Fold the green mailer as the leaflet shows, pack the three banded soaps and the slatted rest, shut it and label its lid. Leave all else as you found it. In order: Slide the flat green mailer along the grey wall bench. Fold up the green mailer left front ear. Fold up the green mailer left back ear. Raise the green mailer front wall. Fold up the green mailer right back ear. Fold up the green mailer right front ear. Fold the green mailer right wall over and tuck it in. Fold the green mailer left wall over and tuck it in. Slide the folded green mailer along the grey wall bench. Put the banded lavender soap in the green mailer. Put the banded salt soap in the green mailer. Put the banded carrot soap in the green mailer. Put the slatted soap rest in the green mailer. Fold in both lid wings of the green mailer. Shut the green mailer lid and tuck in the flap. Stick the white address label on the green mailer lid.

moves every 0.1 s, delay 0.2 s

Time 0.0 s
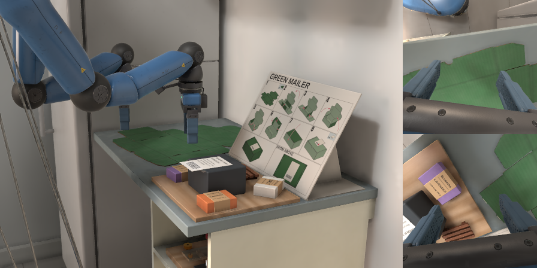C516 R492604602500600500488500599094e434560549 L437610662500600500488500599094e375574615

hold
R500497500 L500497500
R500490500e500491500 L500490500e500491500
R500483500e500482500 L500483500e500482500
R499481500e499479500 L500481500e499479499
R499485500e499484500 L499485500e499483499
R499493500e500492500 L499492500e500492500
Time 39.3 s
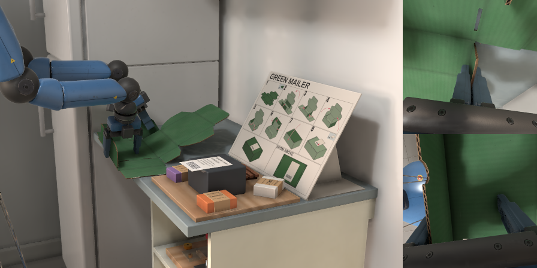C516 R436629643484594530590501544088e383561577 L455620692545588516466500594007e352557665

L480502493499498502504
L478505492499496503500
L479508492499491503500
L481511491498488502500
L484514490498485502500
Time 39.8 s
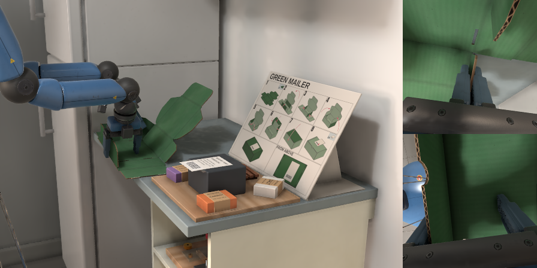C516 R436629643484594530590501544088e383561577 L447620689545587519462500593008e344561662

L485517489498484502504
L487521489499486501500
L489522491499489500500
L494519496499494499500
L498514500500498498500
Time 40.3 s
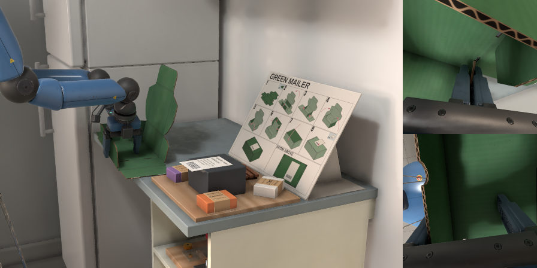C516 R435629643484594530590501544088e383561577 L440624683541586531441499581009e338563658

L500515501500500499504
L500516501
L501515502
L501514503499499501500
hold
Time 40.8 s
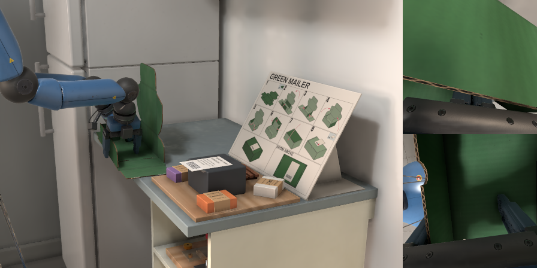C516 R435629643485594530590501544089e384561577 L438627681543584534439500579007e335564657

L502513503
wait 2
L502512503498499500508
L502511503
L502510503498499501500
L502509503497499503500
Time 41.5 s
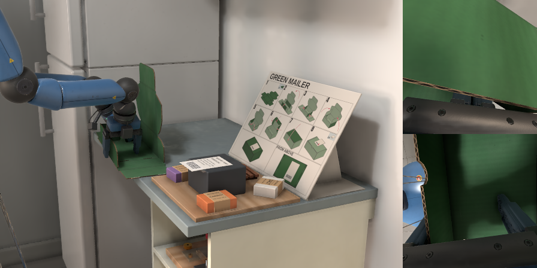C516 R435629643485594530590501544089e383561577 L438628681543584534439500579007e335564657

L503509503495500505500
L503509503494500507500
L504508504497500504508
L504509504500500500500
L503509503503500496500
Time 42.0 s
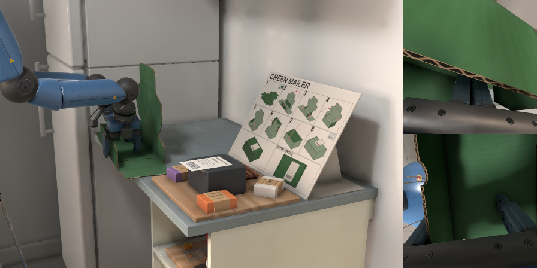C516 R435629643485594530590501544089e383561577 L437628681538588529438500579008e338563658

L503510502505500494500
L503510502504500495500
hold
hold
L504509504497499501500
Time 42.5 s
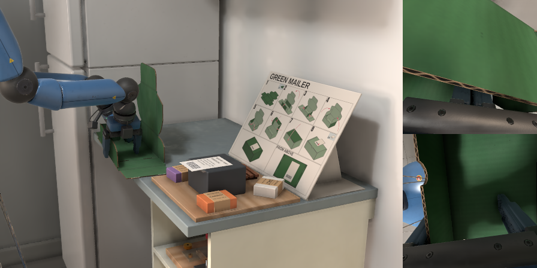C516 R435629643485594530590501544089e383561577 L437628681540586532439499579008e337563657

L505508505494499505500
hold
L505508504500500500500
L503509503503500496500
L503510502505500493500
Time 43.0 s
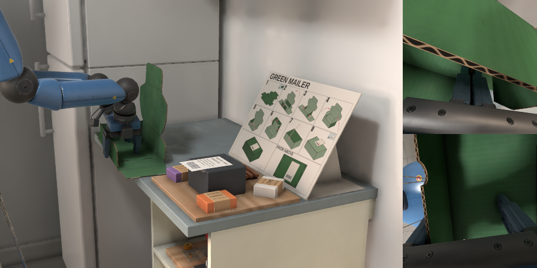C516 R435629643485594530590501544089e383561577 L438628681537588529438500579008e339563658

hold
hold
hold
R498509500498499505503 L503511502501499497490
R499503501498500504500
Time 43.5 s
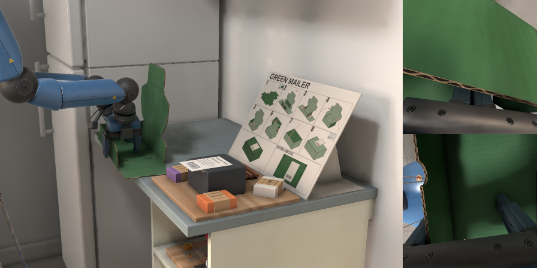C516 R435629643485594530590501543089e383561577 L438628681540586532439499579008e337563657

R502483504499504503500
R506461505500509501460 L503511503500499497500
R510452496501507500500
R512457484500503500500 L502511503
R524473472499501498500
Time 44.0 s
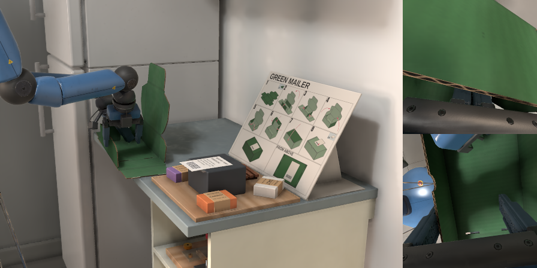C516 R437617644488594532593500536092e382562576 L438628681540585533438499579006e336563657

R537491465499502494500
R539507462503504489500
R537517463508506484500
R534526465511508482500
R533531470512508483500
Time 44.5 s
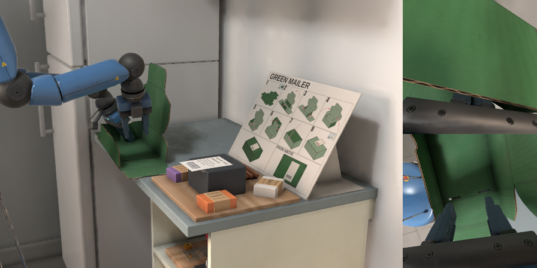C516 R452609626502593536594486530050e382563570 L438628681541585533438499578006e336563657

R537525487508506489500
R538516506503503495500
R516509521
R486507528
R463506523497497504500
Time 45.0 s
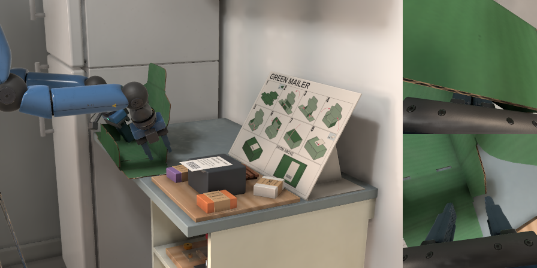C516 R470621619525584548592464517050e380564565 L438628681541585533438499578006e336563657

R450508519495493509500
R462504516493494510500
R471502518493495511500
R481500523495495510500
R488501528497496507500
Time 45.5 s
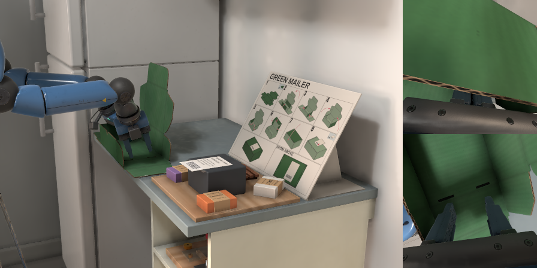C516 R452622628513590541594475524050e374565566 L438628682540585534438498578007e337563657

R496501531498498504500
R504501530
R512501525
R515501519
R511501512
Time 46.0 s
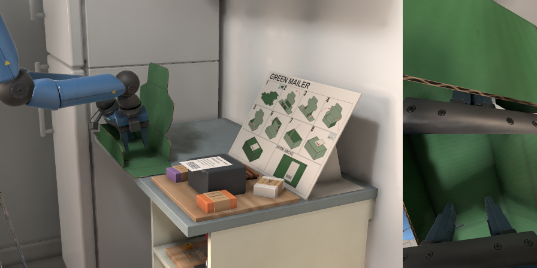C516 R448622643504593537594485529050e381562574 L438628682540585534438498578007e337563657

R504498504
R491483491499496499500
R480469479497491497503
R477471471493482494500
R480479466490473490500
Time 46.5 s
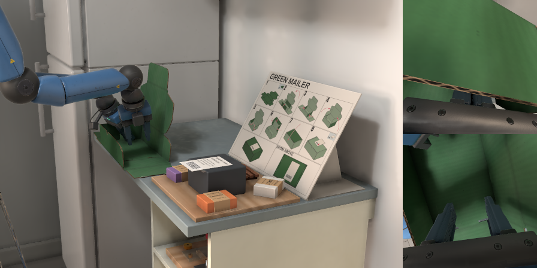C516 R448616643503593536593484533050e384561576 L438628682540585534438498578007e337563657

R484490465487470488500
R488499466485471487500
R491501467485471486500
R493500467486471486500
R492501468487470489500
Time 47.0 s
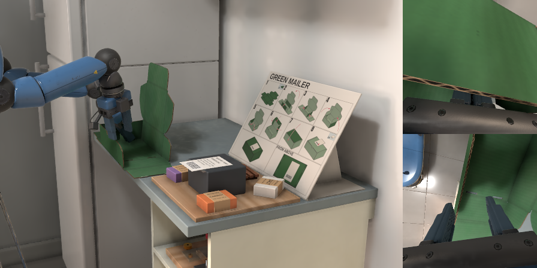C516 R438608624511598518560479577053e371565567 L438628682540585534438498578007e337563657

R492503470489469493503
R494507473491467496500
R497512477491466499500
R503522485491466501500
R509528494493468502500
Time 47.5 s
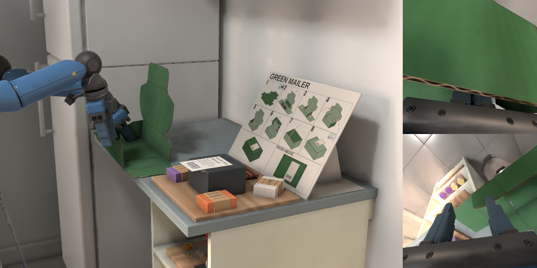C516 R433610607520598508501491600053e359566558 L438628682540585534438498578007e337563657

R508519499496480501500
R504507501
hold
hold
hold
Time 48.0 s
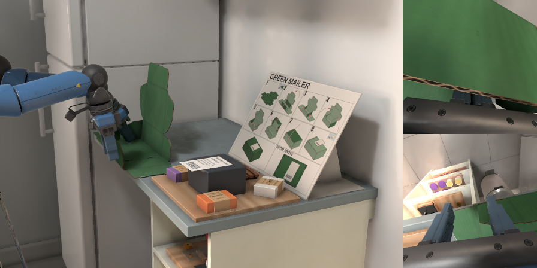C516 R435618604516599506465499594056e359566558 L438628682540585534438498578007e336563657

R501501501499500501500
hold
hold
R518489498504512499494
R533479494508524497500
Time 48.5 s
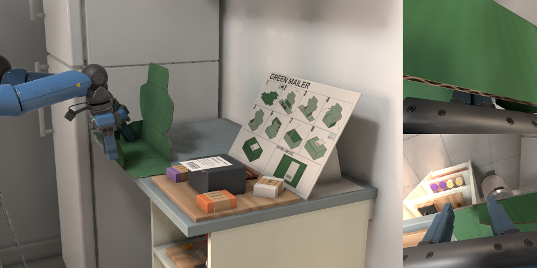C516 R435618604515599506465500594056e359566558 L438628682540585534438498578007e337563657

R537485494510531497500
R535495497511535498500
R533501501513535502500
R533502505516533505500
R533504508519531508500
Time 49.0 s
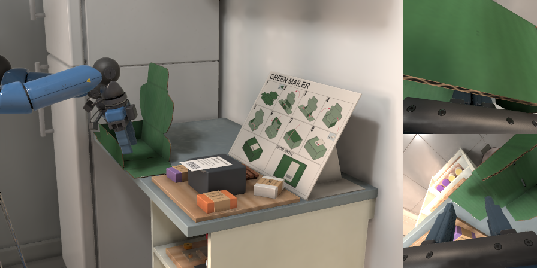C516 R451612602523596513516483597050e365566561 L438628682540585534438498578007e337563657

R533506510520530510500
R534508512521530510500
R536510514520530509500
R545511519515525503500
R551512523509520495500
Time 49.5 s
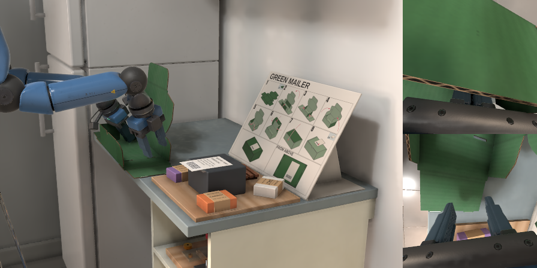C516 R469615606521591535570461559050e379564564 L438628682540585534438498578007e336563657

R542512519505518492500
R528513513504516493500
R514514507503509496500
R505514503
R502514501
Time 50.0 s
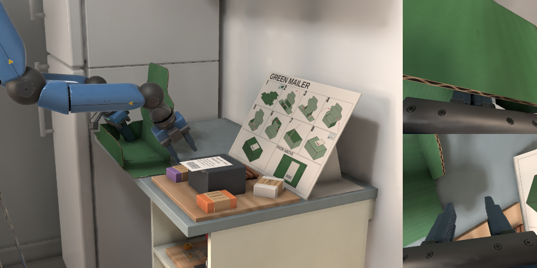C516 R489621615541583538582449524050e391560568 L438628682540585534438498578007e336563657

R501514501
R497510499
R492506497499500500500
R489506495499501500500
R488506494499502501500
